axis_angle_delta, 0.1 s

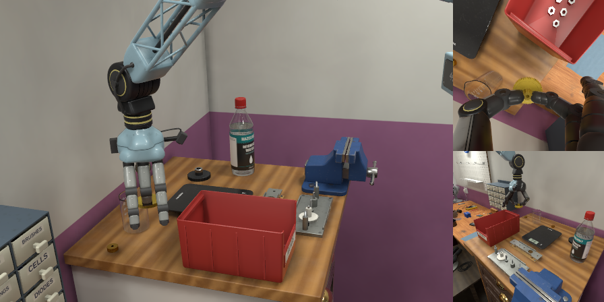R 825 -69 143, 1 0 -100, -23 97 0, 10, tips 0 -20 158, 30 106 171, 0 14 160, -30 106 171. Camera 588 925 643, 5 -93 -36, -100 -3 -5

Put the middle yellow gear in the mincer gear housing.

position: -1.9 -0.8 5.0; rotation: -0.03 0.03 1.00 1.5; gripper: 0.0; thumb: 0.0 0.4 -0.2; index: 0.0 -0.5 0.2; middle: 0.0 -0.5 -0.2; ring: 0.0 -0.7 0.4
